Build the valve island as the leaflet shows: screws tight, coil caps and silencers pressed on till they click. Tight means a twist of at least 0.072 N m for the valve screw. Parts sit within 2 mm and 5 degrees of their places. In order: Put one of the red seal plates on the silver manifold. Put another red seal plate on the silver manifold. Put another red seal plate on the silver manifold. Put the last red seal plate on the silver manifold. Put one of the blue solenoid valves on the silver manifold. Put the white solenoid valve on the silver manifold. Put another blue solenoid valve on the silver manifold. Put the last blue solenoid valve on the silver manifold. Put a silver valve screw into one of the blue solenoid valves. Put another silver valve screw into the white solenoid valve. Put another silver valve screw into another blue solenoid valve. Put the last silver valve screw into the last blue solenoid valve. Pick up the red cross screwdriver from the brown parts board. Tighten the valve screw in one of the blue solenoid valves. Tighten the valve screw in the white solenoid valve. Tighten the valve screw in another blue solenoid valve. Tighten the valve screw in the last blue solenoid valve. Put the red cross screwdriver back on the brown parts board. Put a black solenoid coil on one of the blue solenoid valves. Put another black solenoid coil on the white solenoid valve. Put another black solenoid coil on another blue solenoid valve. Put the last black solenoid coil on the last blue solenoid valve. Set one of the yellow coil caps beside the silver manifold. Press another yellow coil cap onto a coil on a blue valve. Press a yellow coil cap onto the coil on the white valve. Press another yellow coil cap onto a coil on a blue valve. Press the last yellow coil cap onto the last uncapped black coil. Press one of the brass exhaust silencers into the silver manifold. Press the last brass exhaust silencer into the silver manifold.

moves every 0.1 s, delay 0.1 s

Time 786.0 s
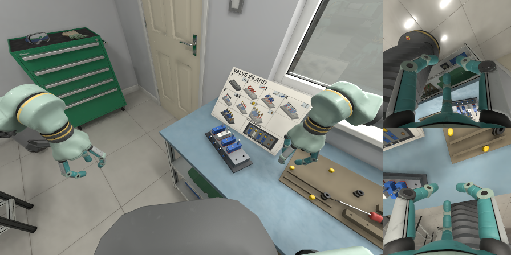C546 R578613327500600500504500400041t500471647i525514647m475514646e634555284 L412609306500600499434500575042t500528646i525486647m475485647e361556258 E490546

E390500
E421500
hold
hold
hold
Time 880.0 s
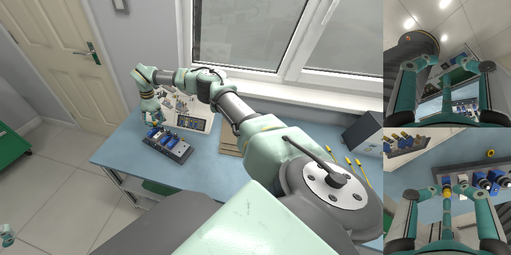C546 R453629383502600497534497406027t500479646i518511646m481511646e516562354 L387609257500600499407500536042t500528646i525486647m475485647e364556190 E462546

Rt500499500
hold
R501494499
R502481499
R505471499500503500500
R514469498500509500500
R526480496501518500500
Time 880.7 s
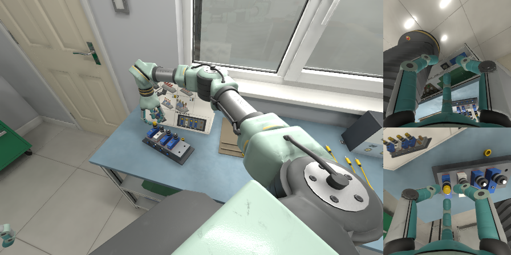C546 R454624383502600497533497406030t500477646i520511646m480511647e517559354 L387609257500600499407500536042t500528646i525486647m475485647e364556190 E462546

R540498494501529500500
R550515492501537500500
R555524492501540500500
R555526492501541500500
R553526492501541500500
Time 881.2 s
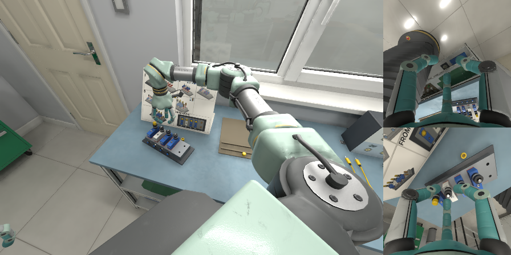C546 R470624381501600499489499401030t500477646i520511646m480511647e536561357 L387609257500600499407500536042t500528646i525486647m475485647e364556190 E462546

R547528492501537500500
R535531494500526501500
R521533496500515501500
R510532498
R503525499
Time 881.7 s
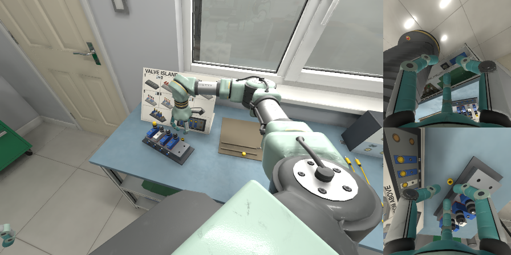C546 R489638378500600500443500418030t500477646i520511646m480511647e555571355 L386609257500600499407500536042t500528646i525486647m475485647e364556191 E462546

R501514499
hold
hold
hold
hold
